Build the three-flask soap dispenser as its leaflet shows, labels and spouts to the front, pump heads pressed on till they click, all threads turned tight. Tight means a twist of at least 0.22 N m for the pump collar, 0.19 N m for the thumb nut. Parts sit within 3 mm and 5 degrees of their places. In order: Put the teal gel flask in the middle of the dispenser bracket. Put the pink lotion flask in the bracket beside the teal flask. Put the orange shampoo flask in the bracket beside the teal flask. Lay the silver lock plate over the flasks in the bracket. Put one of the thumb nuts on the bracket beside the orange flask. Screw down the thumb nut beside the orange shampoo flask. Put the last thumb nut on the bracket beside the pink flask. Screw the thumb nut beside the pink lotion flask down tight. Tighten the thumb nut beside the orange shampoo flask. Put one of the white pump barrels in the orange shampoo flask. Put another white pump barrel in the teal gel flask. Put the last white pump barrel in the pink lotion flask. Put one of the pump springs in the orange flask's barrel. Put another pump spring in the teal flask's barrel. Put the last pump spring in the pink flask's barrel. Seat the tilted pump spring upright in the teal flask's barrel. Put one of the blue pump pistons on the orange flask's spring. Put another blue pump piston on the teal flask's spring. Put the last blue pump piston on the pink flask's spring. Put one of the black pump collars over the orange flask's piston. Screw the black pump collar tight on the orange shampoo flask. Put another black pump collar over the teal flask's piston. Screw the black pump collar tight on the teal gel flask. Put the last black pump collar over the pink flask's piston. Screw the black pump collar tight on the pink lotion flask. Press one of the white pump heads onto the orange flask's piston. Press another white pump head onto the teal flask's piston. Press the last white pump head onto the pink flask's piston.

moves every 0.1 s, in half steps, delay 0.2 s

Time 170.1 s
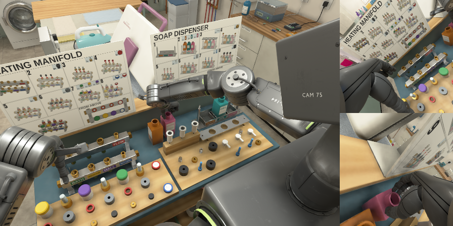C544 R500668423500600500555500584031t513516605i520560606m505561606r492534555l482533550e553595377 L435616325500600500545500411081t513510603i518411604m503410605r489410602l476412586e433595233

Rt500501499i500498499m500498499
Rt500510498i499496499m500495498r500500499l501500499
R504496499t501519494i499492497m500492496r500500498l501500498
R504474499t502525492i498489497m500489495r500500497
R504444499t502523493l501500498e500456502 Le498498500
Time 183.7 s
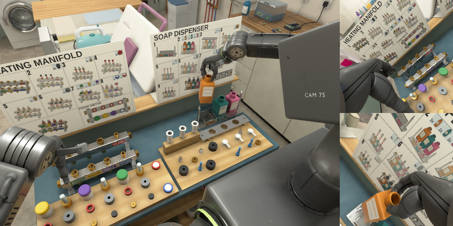C544 R543629439500600500434500575023t512520604i520556605m505556606r492535547l482535543e623574383 L435616325500600500545500411081t513510603i518411604m503410605r489410602l476412586e433595233

R519544505500470500500
R512556502500472500500
R506564501500472500500
R504570499500472500500
R502570498500472500500
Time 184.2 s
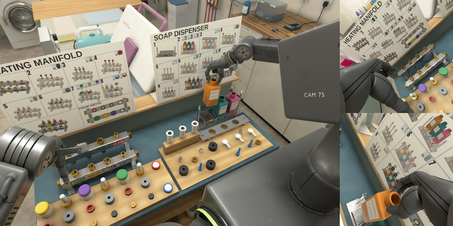C544 R549637441500600500418500558023t512520604i520556605m505556606r492535547l482535543e627581383 L435616325500600500545500411081t513510603i518411604m503410605r489410602l476412586e433595233

R502564498500474500500
R502554498500478500500e483530507
R502534498
hold
hold
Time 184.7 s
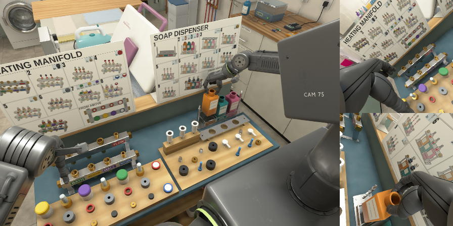C544 R549652442500600499408500540023t512520604i520556605m505556606r492535547l482535543e624590385 L435616325500600500545500411081t513510603i518411604m503410605r489410602l476412586e434595233

hold
R502498498
hold
R500498498
hold
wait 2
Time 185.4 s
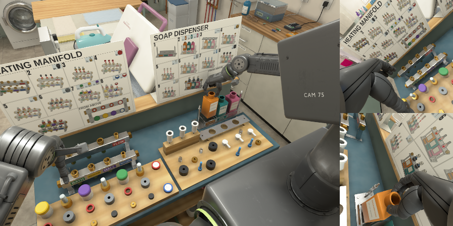C544 R549654442500600500408500538023t512520604i520556605m505556606r492535547l482535543e624591385 L435616325500600500545500411081t513510603i518411604m503410605r489410602l476412586e433595233

R500502498504506501500
R500506500506512501500
R502508498
R502508498502506500500
R502508498
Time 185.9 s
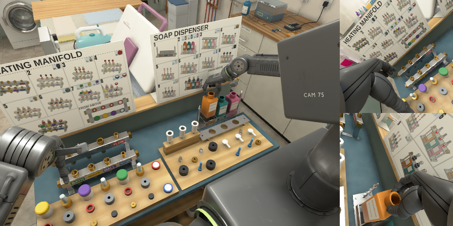C544 R549655442500600502409499542023t512520604i520556605m505556606r492535547l482535543e624591385 L435616325500600500545500411081t513510603i518411604m503410605r489410602l476412586e433595233

R500512498
R502520498
R502526498
R502530498
R502532498t503523493r499501499
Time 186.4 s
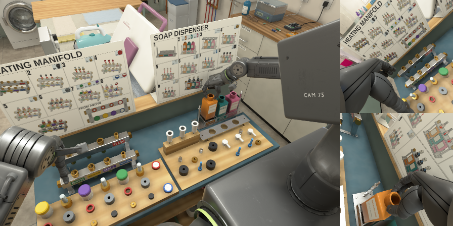C544 R549659442500600502410499543023t512520604i520556605m505556606r492535547l482535543e624592385 L435616325500600500545500411081t513510603i518411604m503410605r489410602l476412586e433595233

R502532498
R502530498
R502522498
R502512500
R502504498
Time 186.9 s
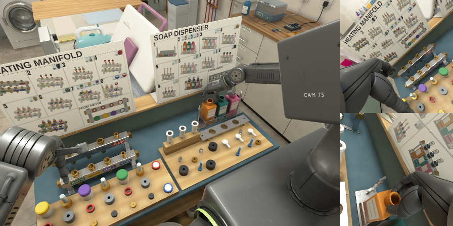C544 R549666442500600502410499543023t512520604i520556605m505556606r491536547l482535543e623595386 L435616325500600500545500411081t513510603i518411604m503410605r489410602l476412586e433595233

hold
hold
hold
Rt502517496i499492498m499491497
Rt501506499i500497499m500497499
Rt500499500i500501500m500501500
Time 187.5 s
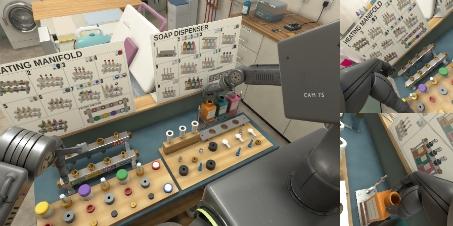C544 R549667442500600502410499543024t512520604i520556605m505556606r491536547l482535543e622596386 L435616325500600500545500411081t513510603i518411604m503410605r489410602l476412586e433595233

R502500498t500499500
Rt500499500i500502500m500502500
Rt500498500i500502500m500502500
Rt500495500i500506500m500507500r500499501l500500501
Rt500491500i500510500m500511500l500500502
Rt500493500m500509500r500498505l500498504
Rt500496500m500504499r500499504l500499503
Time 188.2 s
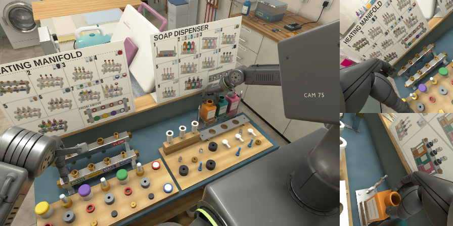C544 R549667442500600502410499543032t512516605i520560605m505561606r491536547l482535543e622596386 L435616325500600500545500411081t513510603i518411604m503410605r489410602l476412586e433595233

Rt500499500l501498504
Rr500500502l501499503
R502494498500502500500
R504476497500506500500r500500502
R509456493500514500500l500500501e515464496
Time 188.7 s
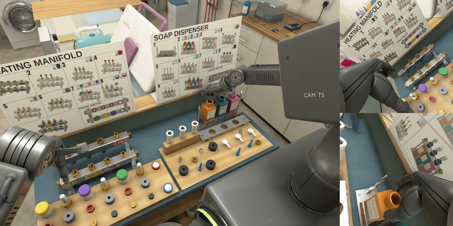C544 R549667442500600502410499543046t512509605i520568605m505568605r491534552l482533549e622596386 L435616325500600500545500411081t513510603i518411604m503410605r489410602l476412586e433595233

R529448477500526500500r500500502e538448486 Le499502504
R552458457500536500500e559450474
R573490440498542500500e579472461
R580518433498544502500r500500501e578492457
R572544440498542502500e563514464
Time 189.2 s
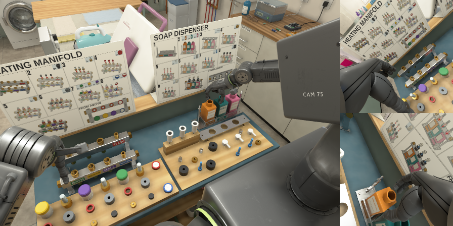C544 R555659437501600502418499558046t512509605i520568605m505568605r491534555l482533550e628589383 L435616325500600500545500411081t513510603i518411604m503410605r489410602l476412586e433595233

R554560455498536502500
R534568470498532500500
R522574482498530500500
R512576488498528500500
R507578493498526500500
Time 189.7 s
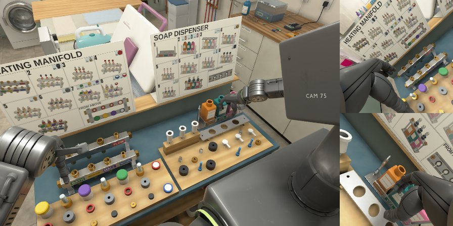C544 R567670427500600501438499579046t512509605i520568605m505568605r491534555l482533550e641591376 L435616325500600500545500411081t513510603i518411604m503410605r489410602l476412586e433595233

R503570495500524500500
R502560498500520500500
R502538498
R500516498500506500500
hold
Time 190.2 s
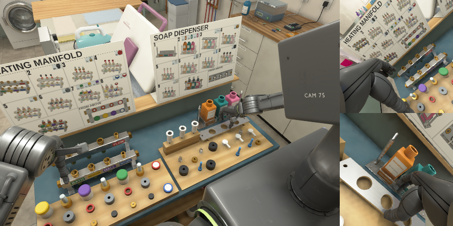C544 R568686426500600500454500589046t512509605i520568605m505568605r491534555l482533550e637601378 L435616325500600500545500411081t513510603i518411604m503410605r489410602l476412586e433595233

hold
hold
R502504498t501494500i500507500m500506500
R502508498m500507500
R502514498
R502520498
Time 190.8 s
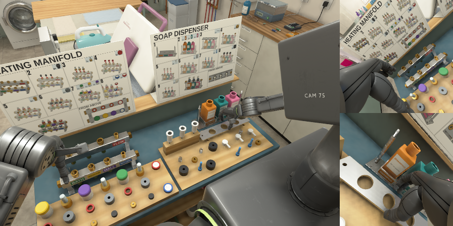C544 R568687426500600500455500589052t513507605i520572606m505571605r491534555l482533550e636602379 L435616325500600500545500411081t513510603i518411604m503410605r489410602l476412586e433595233

R502520498i500501500
R502518498
hold
hold
hold
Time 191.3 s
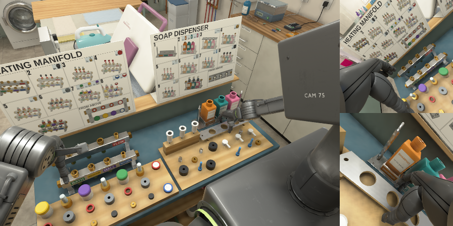C544 R569691426500600500455500589059t513503605i520575605m505575605r491534555l482533550e635604379 L435616325500600500545500411081t513510603i518411604m503410605r489410602l476412586e433595233

Rt500502500i500498500m500497500
Rt500504500i500496500m500495500
Ri500496500m500495500
Rt499504500i500495500m500500501
Rt499503500i500495500m500501500
Rt500504500i500495500
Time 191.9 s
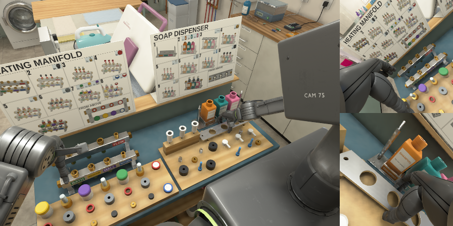C544 R568692426500600500455500589052t513507605i520571605m505572605r491534555l482533550e635604379 L435616325500600500545500411081t513510603i518411604m503410605r489410602l476412586e433595233

Ri500501500
Rt500499500i500499500m500499500
Rt501513498i499492499m500493499r500500499l501500499
Rt502527494i499485498m500486497r500500497l501500498
Rt503537489i498480497m499483496
Ri498480496l501500498
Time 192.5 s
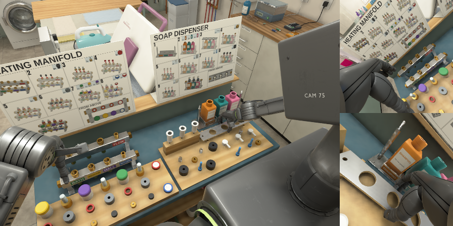C544 R569692426500600500455500589046t513511604i520569605m505570605r491534555l482533550e635604379 L435616325500600500545500411081t513510603i518411604m503410605r489410602l476412586e433595233

R500496498t503536488i498477495m499482495r500500498l501500498
R500476498r500500498e502484502
R500450498r500500498l500500498e510472498
R502418498e521458493
R502396498t504537488r500500498l500500498e528452487
R500382502e530448485
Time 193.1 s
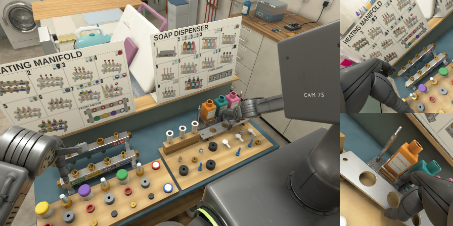C544 R568687426500600500455500589044t512512604i520568605m505569605r492534551l483533546e636602379 L435616325500600500545500411081t513510603i518411604m503410605r489410602l476412586e433595233

R500380510e524454488
R494400541m500482496r500501498l500501499e500464500
R489424573e474468516
R485450598
R486470603
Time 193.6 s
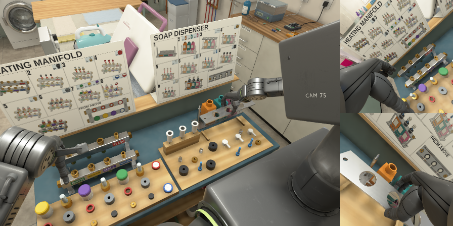C544 R568664430500600500455500589044t512512605i520568605m505568605r492534548l482533544e641592376 L435616325500600500545500411081t513510603i518411604m503410605r489410602l476412586e433595233

R489494583
R495510556
R498514527
hold
R500500500502500502500
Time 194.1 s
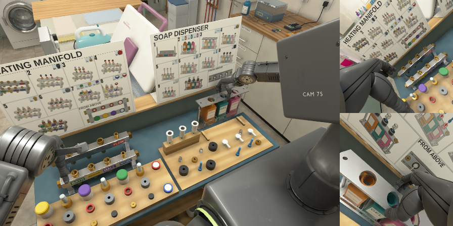C544 R565661449500600499455501589044t512512605i520568605m505568605r492534548l482534544e630590383 L435616325500600500545500411081t513510603i518411604m503410605r489410602l476412586e433595233

hold
hold
R500500500502500498500
R498502500503502495500
R498504500
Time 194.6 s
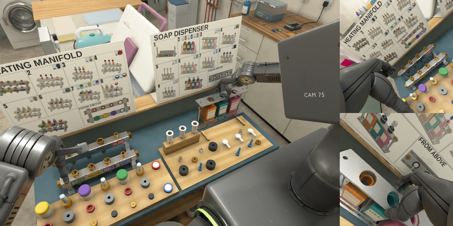C544 R565661449500600500455500589044t512512605i520568605m505568605r492534548l482534544e630591383 L435616325500600500545500411081t513510603i518411604m503410605r489410602l476412586e433595233

hold
R502504498
R502506498
R502508498
R500506498
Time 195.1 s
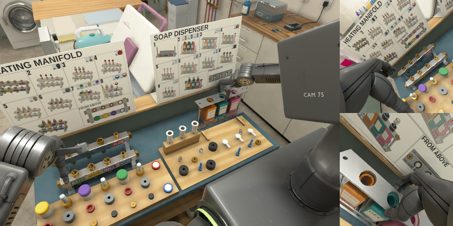C544 R565663449502600501456500590044t512512605i520568605m505568605r492534548l482534544e629591383 L435616325500600500545500411081t513510603i518411604m503410605r489410602l476412586e433595233

R500506498
R502506498
hold
R502500498
hold
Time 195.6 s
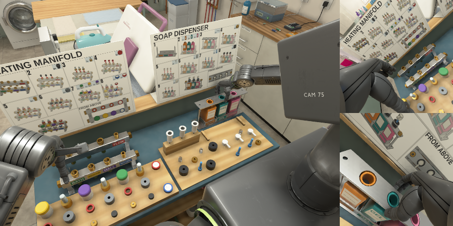C544 R565665449502600501456499590044t512512605i520568605m505568605r492534548l482534544e629592383 L435616325500600500545500411081t513510603i518411604m503410605r489410602l476412586e433595233

hold
R502500498
R502504498
R502508498
R500510498
R500512498
R500512498
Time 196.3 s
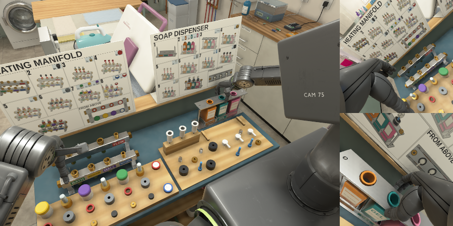C544 R565666449502600501456500590044t512512605i520568605m505568605r492534548l482534544e628592384 L435616325500600500545500411081t513510603i518411604m503410605r489410602l476412586e433595233

R502510498
R502506498
R502504498
hold
hold
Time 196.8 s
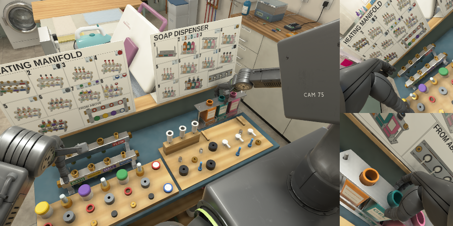C544 R565669449502600501456500590044t512512605i520568605m505568605r492534548l482534544e628594384 L435616325500600500545500411081t513510603i518411604m503410605r489410602l476412586e433595233

hold
Rt501520496i499489499m500491498
Rt500501500i500500501m500499500
Rt500499500i500501500m500501500
Rt500499500i500501500m500501500
Rt500499500i500502500m500502500
Rt500498500i500502500m500502500
Rt501492500i500506500m500506500r500500502l500500501
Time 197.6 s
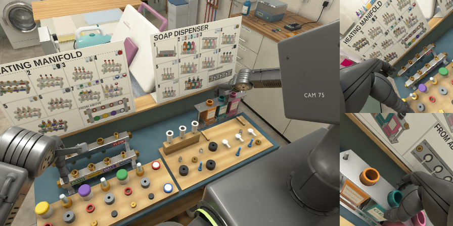C544 R565669449502600501456499590049t512509605i520571606m505571605r492534548l482534544e628594384 L435616325500600500545500411081t513510603i518411604m503410605r489410602l476412586e433595233

Rt501495500i500504500m500504500r500499503l500500503
R502498498t500498500i500501500m500501500l500499504
R503494495i500497500m500498500r500500505
R503480495t500502500r500500504e502484500
R503456493m500498500l500500501
R510446476m500499500r500500502l501500501
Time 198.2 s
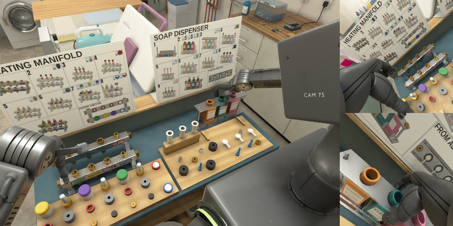C544 R565669449502600501456499590057t512504605i520574606m505574605r492534552l482533547e628594384 L435616325500600500545500411081t513510603i518411604m503410605r489410602l476412586e433595233

R524450450l501500501
R532474436l500500501
R529504443l500500501
R520520462l500500501
hold
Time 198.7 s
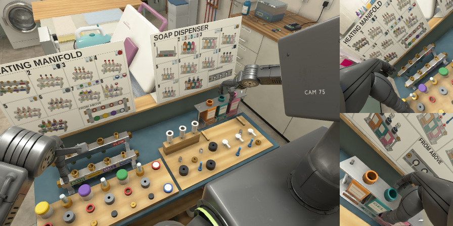C544 R568660443502600502456499590054t513506605i520572606m505573605r492534555l482533549e636590380 L435616325500600500545500411081t513510603i518411604m503410605r489410602l476412586e434595233

hold
hold
hold
hold
R486500476500496500500t500504500i500497500m500495500
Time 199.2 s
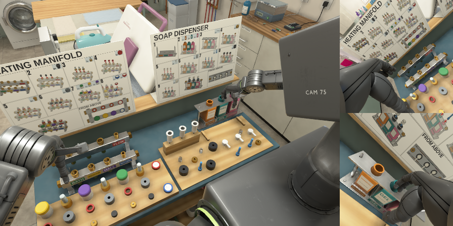C544 R570663438502600502456499590054t513506605i520572606m505573605r492534555l482533550e639591378 L435616325500600500545500411081t513510603i518411604m503410605r489410602l476412586e434595233

R468500454500492500500
R448500425498488500500t500504500i500496500
R433500407498486500500t500505500i500498500m500498500e485498508 Le496498503
R425500395498482500500t501517498i499492499m500492498r500500498l500500499e480498513
R422500393500482500500t500503500i500498500m500498500r499500500l500500501e471502519
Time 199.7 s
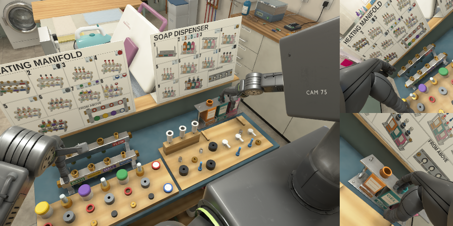C544 R564663430502600501452500587046t513510605i520569606m505568605r492534555l482533550e638591378 L435616325500600500545500411081t513510603i518411604m503410605r489410602l476412586e433594233

R422502391498482500500t500496500i500501500m500502500l500500501e463504520 Le501502504
R424502391498482500500r500500501e455504525
R424502389498482502500e444506527
R422500389498482502500
R422502391498482502500
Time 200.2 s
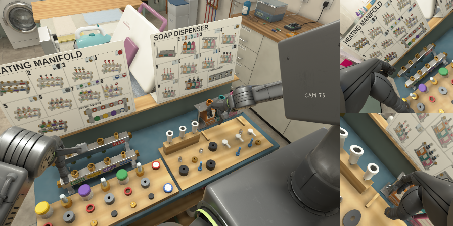C544 R548663409502600501441500581042t513513605i520567606m505567605r491534555l482533550e632592382 L435616325500600500545500411081t513510603i518411604m503410605r489410602l476412586e433595233

R425506395498482500500
R437522411498482500500
R455542432498482500500
R476562461500484502500e462538506
R491574481500486502500e478538501
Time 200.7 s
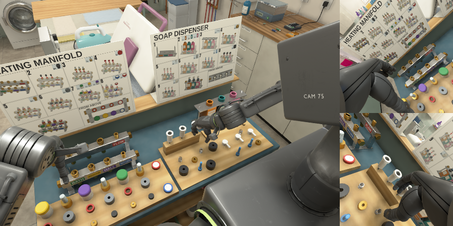C544 R531665386501600501431500572044t513511604i520568606m505568605r492534555l482533550e617595388 L435616325500600500545500411081t513510603i518411604m503410605r489410602l476412586e433595233

R499580494500488502500
R504580497498490502500
R504572499500490502500
R504560499500492500500
R504538499
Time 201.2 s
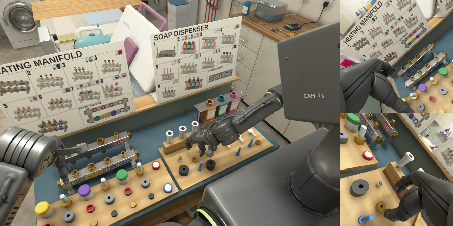C544 R528682381500600500423500564044t513511604i520568606m505568605r492534555l482533550e611606388 L435616325500600500545500411081t513510603i518411604m503410605r489410602l476412586e433595233

hold
R502504500
R502500500500500502500
hold
hold
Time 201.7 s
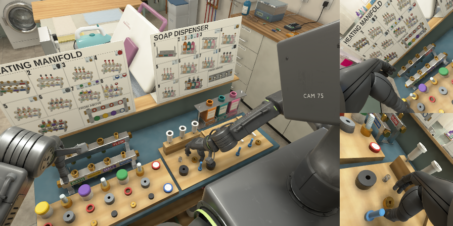C544 R528689381501600500422501562044t513511604i520568606m505568605r492534555l482533550e610609387 L435616325500600500545500411081t513510603i518411604m503410605r489410602l476412586e433595233

R504510499t500504500i500497500m500497500
R508522499t500506500i500495500m500495500
R508524499i500495500e496508499
R506520499t500505500i500495500m500495500e494506499
Rt500504500i500494500m500495500
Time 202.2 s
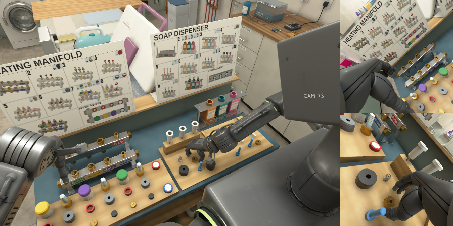C544 R528691381500600500422500562039t513514605i520565606m505565605r492534555l482533550e611611387 L435616325500600500545500411081t513510603i518411604m503410605r489410602l476412586e433595233

R502506500t500504500i500494500m500495500
Rt500504500i500494500m500495500
Rt500504500i500494500m500495500
Rt500504500i500494500m500495500
Rt500505500i500499500m500495500
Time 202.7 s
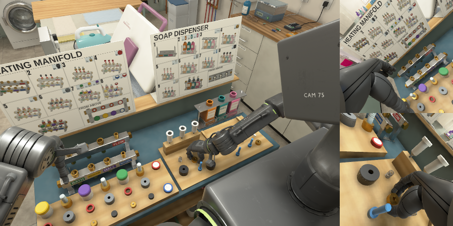C544 R529694381500600500422500562025t513520605i520556606m505558605r492534555l482533550e610612387 L435616325500600500545500411081t513510603i518411604m503410605r489410602l476412586e433595233

Rt500501500i500498499m500499500
R502494498t500507498i499495498m500498499l500500499
R502472498500504500500t501512497i499492498m500495498r500500498l501500498
R502442500500506500500t501517495i499491498m500493497
R504408501500512500500r500500497l501500498
